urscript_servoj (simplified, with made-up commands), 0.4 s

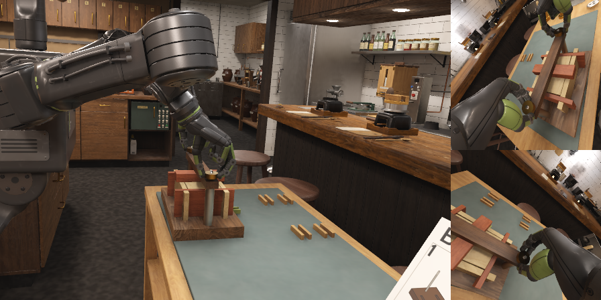R joints 113 41 -109 134 62 -80 102, 411 -122 172, 0 2 -100, 100 -9 0, 24, tips 15 27 124, 24 65 126, 6 66 125, -10 43 56, -22 42 51. L joints 127 52 -128 127 82 -39 36, 419 135 173, -1 0 -100, -75 66 1, 24, tips 15 -28 124, 24 -67 125, 6 -67 125, -10 -43 56, -22 -42 51. Torso joints 425. Base. Camera 179 -949 422, 29 93 -22, 96 -29 7
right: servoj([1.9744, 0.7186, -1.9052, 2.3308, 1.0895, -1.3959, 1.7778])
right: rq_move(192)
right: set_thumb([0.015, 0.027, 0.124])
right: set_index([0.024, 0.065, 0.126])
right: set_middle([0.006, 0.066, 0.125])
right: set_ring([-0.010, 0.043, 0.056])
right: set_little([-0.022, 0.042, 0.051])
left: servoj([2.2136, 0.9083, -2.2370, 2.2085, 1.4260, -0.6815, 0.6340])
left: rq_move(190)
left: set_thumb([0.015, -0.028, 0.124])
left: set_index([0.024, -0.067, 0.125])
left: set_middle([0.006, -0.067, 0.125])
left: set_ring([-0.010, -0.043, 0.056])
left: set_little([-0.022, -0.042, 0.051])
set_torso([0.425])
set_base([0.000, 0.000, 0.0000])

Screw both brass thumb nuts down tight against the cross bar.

right: servoj([1.9630, 0.4847, -1.8833, 2.1858, 1.3098, -1.7150, 2.3207])
right: rq_move(232)
right: set_thumb([0.019, 0.044, 0.120])
right: set_index([0.023, 0.056, 0.123])
right: set_middle([0.006, 0.059, 0.122])
right: set_ring([-0.010, 0.043, 0.055])
right: set_little([-0.021, 0.041, 0.051])
left: servoj([1.8574, 0.9773, -1.8390, 1.9906, 1.9477, -0.8786, -0.4053])
left: rq_move(230)
left: set_thumb([0.015, -0.041, 0.120])
left: set_index([0.023, -0.060, 0.123])
left: set_middle([0.006, -0.061, 0.123])
set_base([0.000, 0.000, 0.0002])
